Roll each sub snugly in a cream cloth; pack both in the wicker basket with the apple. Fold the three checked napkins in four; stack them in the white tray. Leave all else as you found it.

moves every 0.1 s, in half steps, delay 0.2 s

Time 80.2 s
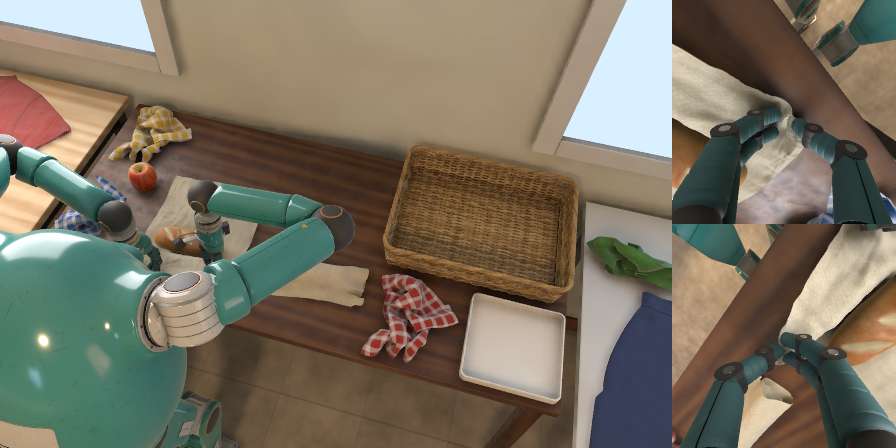C554 R430802437496599487451510587000t500492646i512503647m488504648e500735416 L383817441503600501412503452011t500517645i512490647m488487647e315745471

L503506504t500495500i500506500m500506500
Lt500494500i500506500m500506500
Lt500495500m500506500
Lt500495500m500506500
L498506500t500494499i500502499
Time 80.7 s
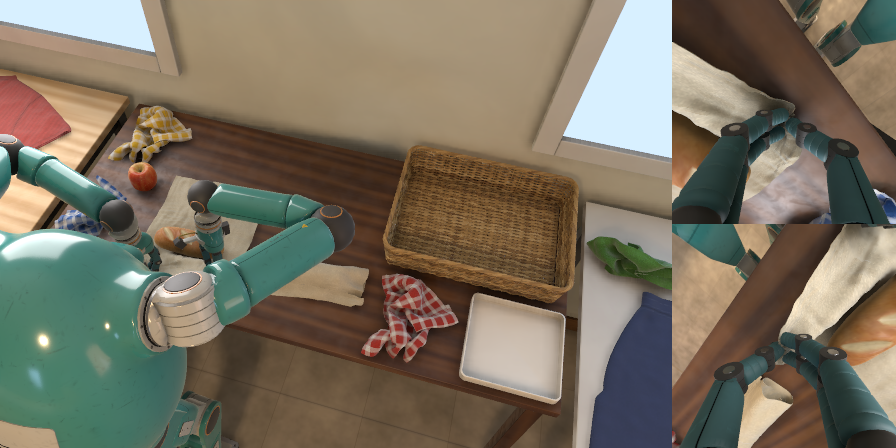C554 R430802437496599487451510587000t500492646i512503647m488504648e500735416 L383817441503600501412503452000t500510646i512497647m488495647e315745471

Lt500496499m500503499
Lt500495498i500505498m500504498
Lt500492497i500508497m500507497
Lt500492496
hold
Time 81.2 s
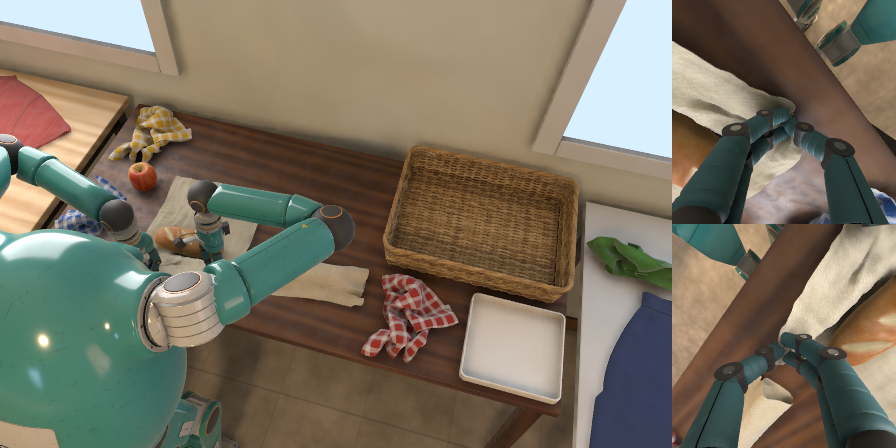C554 R430803436496599487451510587000t500492646i512503647m488504648e500735416 L383817441503600501412503452000t500509646i512497648m488498647e315745471

hold
L496498501i500507497
L493490504496500503500
L491478508495500505500
L490470510493500505500
L490468512491500506500
L488470513491500506500
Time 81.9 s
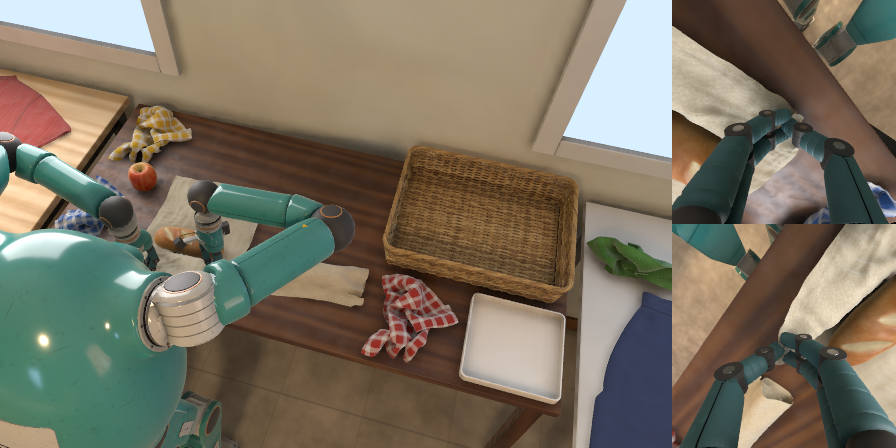C554 R430802437496599487451510587000t500492646i512503647m488504648e500735416 L382815442501600499412501452000t500506645i512500647m488501647e314743472

L487472517493500504500
L488474521492500502500t500500501i500497499m500496499
L487476525492500502500
L487478527493500504500
L488484523495500503500t500499500m500499500
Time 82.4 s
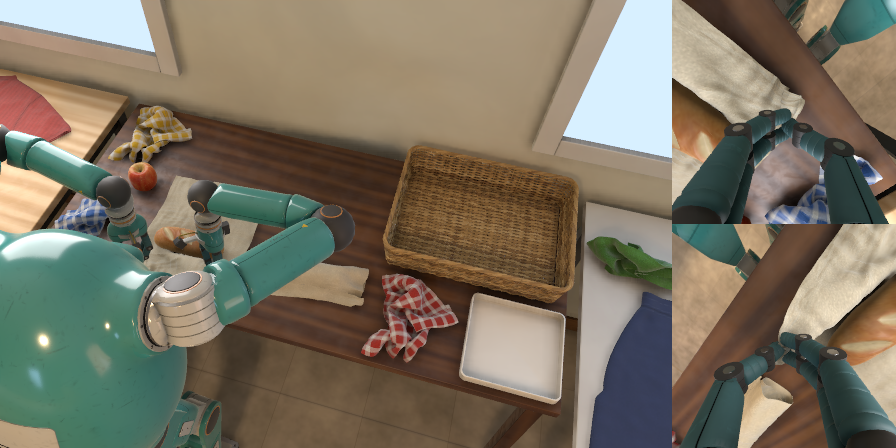C554 R430802437496599487451510587000t500492646i512503647m488504648e500734416 L379808445498600493412495452000t500506645i512500647m488500647e310736473

L493488518496500501500t500499499i500502499m500501500
L496494509
L498498502498500500500
hold
L500502500m500502499
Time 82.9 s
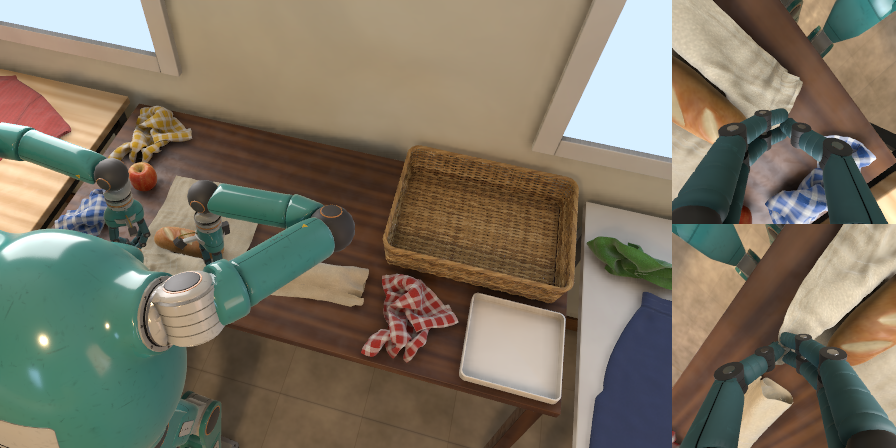C554 R430802437496599487451510587000t500492646i512503647m488504648e500735416 L376803451497599487413491452000t500505645i512496646m488497646e307732473

hold
hold
hold
L500502498502494500500i500501500m500500499
L502502498502486502500t500508501i500492501m500492501
L501504496502478502500t500518501i500483501m500482501
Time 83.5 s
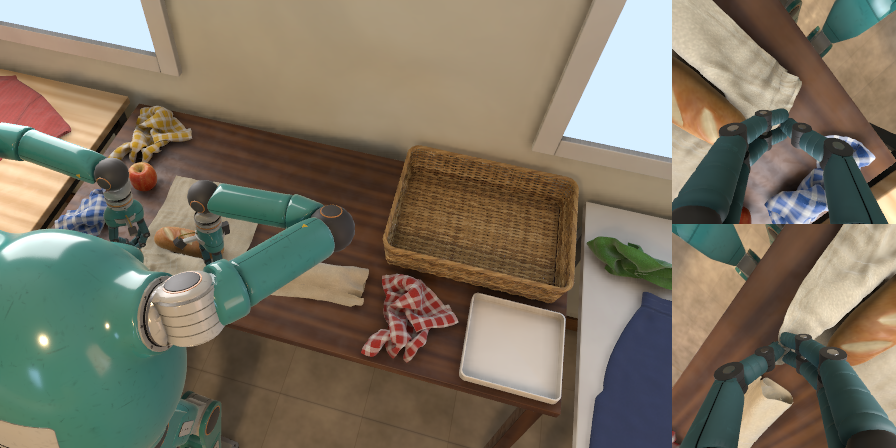C554 R430802437496599487451510587000t500492646i512503647m488504648e500735416 L376803451496599487413490452000t500505644i512497646m488497646e307732473

L501506496504472501500t500521501i500481500m500479501
L501506494504468501500t500517500i500482500m500482500
L501506494504468501500
L501506494506470501500
L501506494506470501500
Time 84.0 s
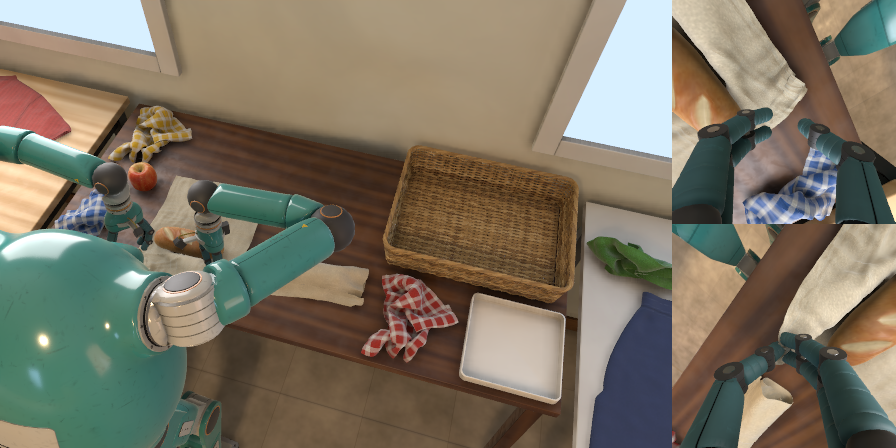C554 R430802437496599487451510587000t500492646i512503647m488504648e500735416 L377804450498599489425491435028t500524646i512480647m488479647e306734473

L503506493504470499500
L503506493504470499500
L501506494504468501500e504506501
L501506494504468501500
L501506494504470501500
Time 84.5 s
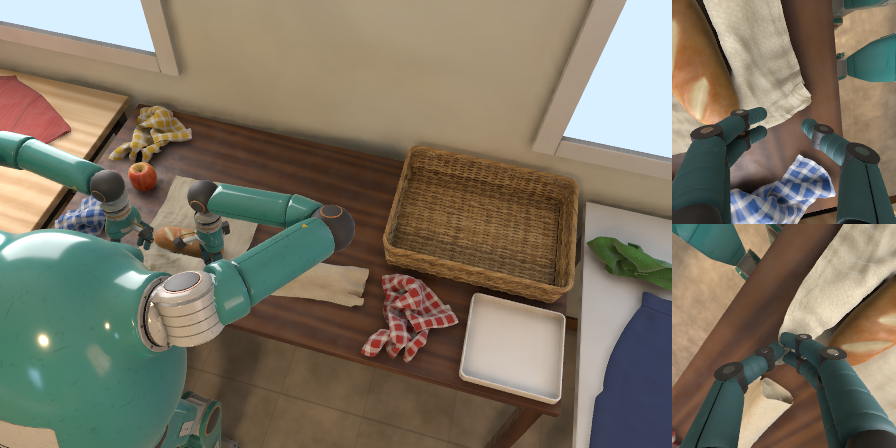C554 R430802437496599487451510587000t500492646i512503647m488504648e500735416 L377806448500600494449495414038t500528645i512473647m488473646e306737472

L501506494504470501500
L501506494504470501500
L503506493504470501500
L501504496504476501500
L502504498504482501500
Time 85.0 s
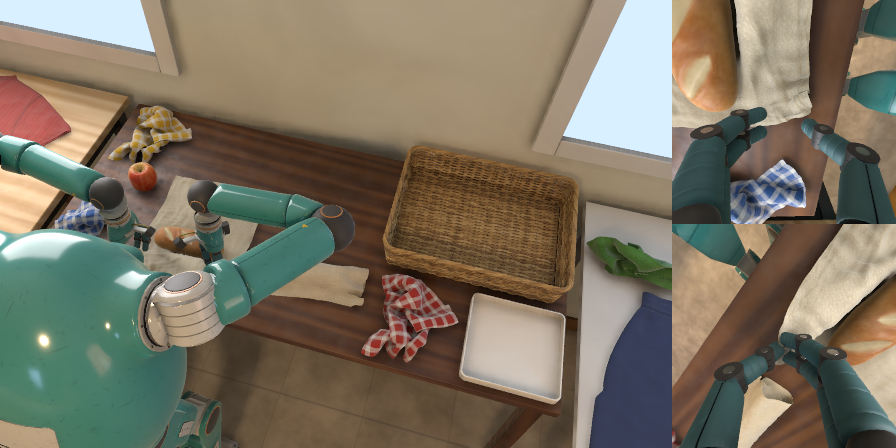C554 R430802437496599487451510587000t500492646i512503647m488504648e501735416 L377807447500600498475498403038t500528645i512473647m488473646e307740472

L500502498502490500500
hold
L500500500
hold
hold
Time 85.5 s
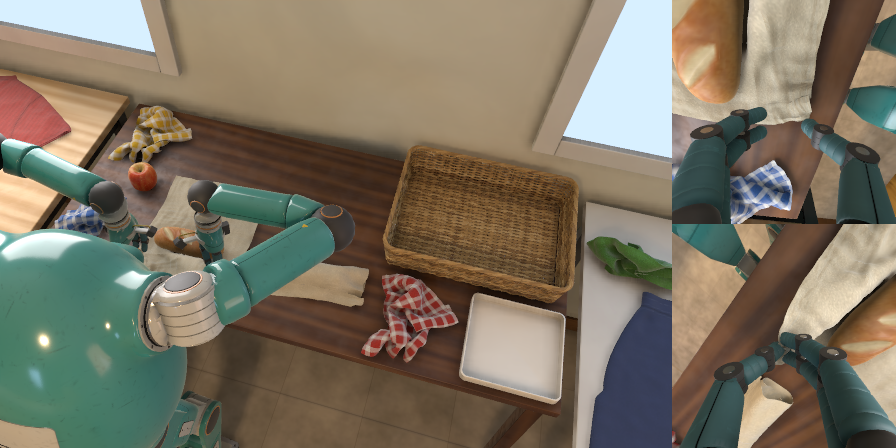C554 R430802437496599487451510587000t500492646i512503647m488504648e501735416 L378808446500600500486500401038t500528645i512473647m488473646e308742471

hold
L500508500
L502516498
L502524498
L502528498
L502528498
L500524498
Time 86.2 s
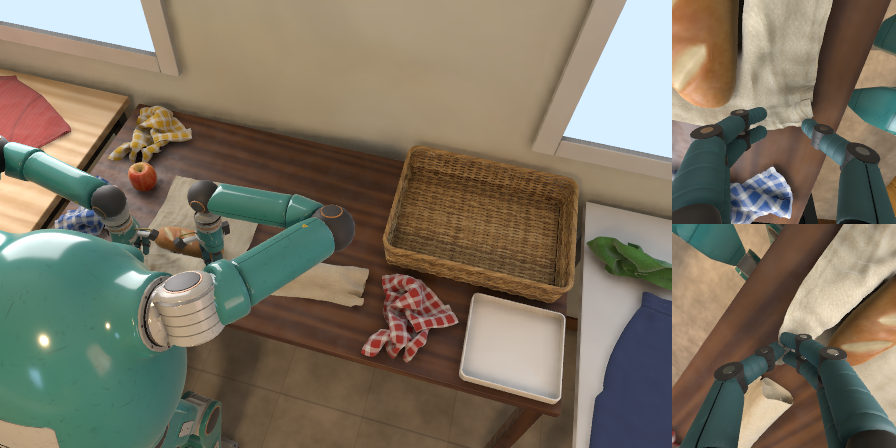C554 R430802437496599487451510587000t500492646i512503647m488504648e501735416 L378812446500600500486500401038t500528645i512473647m488473646e308744471

L500520500
L500516500
L500510500
L500506500
hold
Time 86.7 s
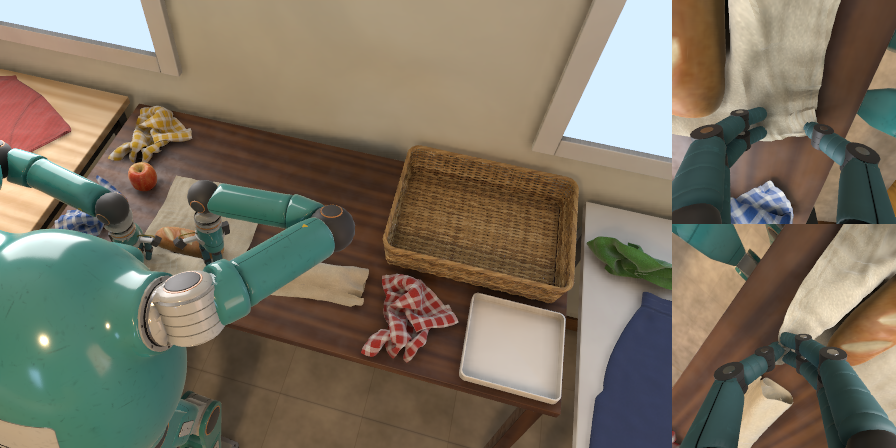C554 R430802437496599487451510587000t500492646i512503647m488504648e501735416 L378817446500600500486500401038t500528645i512473647m488474646e309747470

Li500499500
hold
Lm500499500
Lt500497500i500503500m500503500
L500504500t500496500i500504500
hold
Lt500496501i500504501m500504501
Lt500496501i500504501
Lt500496500i500504500m500504500
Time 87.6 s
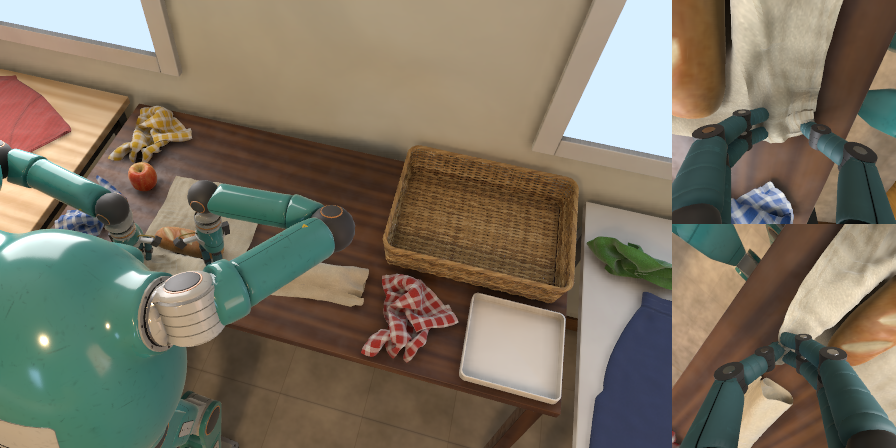C554 R430803437496599487451510587000t500492646i512503647m488504648e501735416 L378817446500600500486500401033t500525645i512476646m488476646e309747470

Lt500495500i500505500m500505500
Lt500494500i500506500m500505500
hold
Lt500495500i500505500m500504500
Lt500495500i500505500m500504500
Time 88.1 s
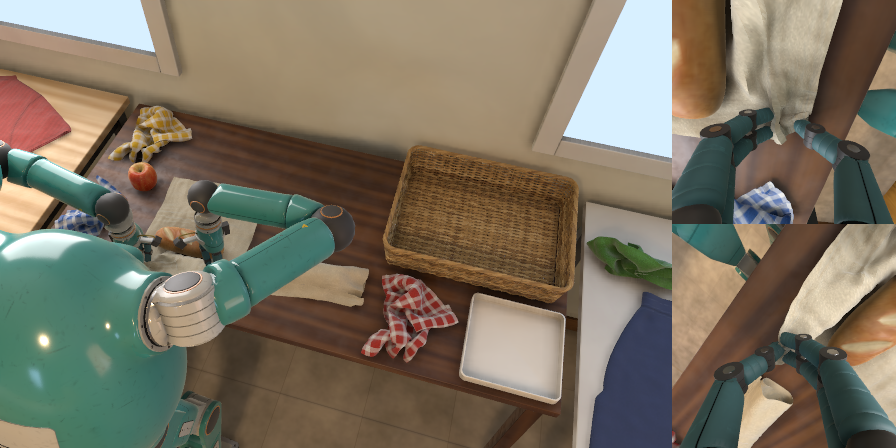C554 R430802437496599487451510587000t500492646i512503647m488504648e501735416 L378817446500600500486500401020t500519646i512483647m488482646e309747470

Lt500495500i500505500m500504500
Lt500495500i500505500m500504500
Lt500495500i500505500m500504500
Lt500495500i500505500m500504500
Lt500496500i500505500m500504500
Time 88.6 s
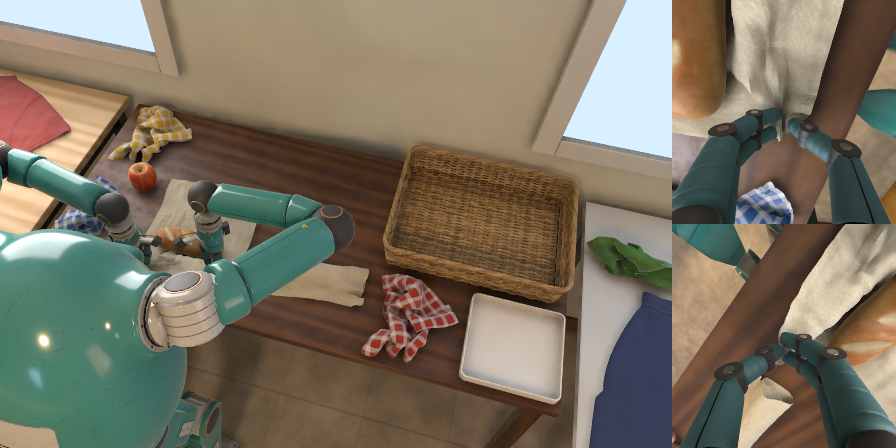C554 R430802437496599487451510587000t500492646i512503647m488504648e501735416 L378817446500600500486500401009t500513645i512488647m488486646e309747470

Lt500496500i500505500m500504500
Lt500496500i500505500m500504500
Lt500495500i500505500m500504500
Lt500500499i500506500m500505500
L498506502t500500499i500501499m500505500
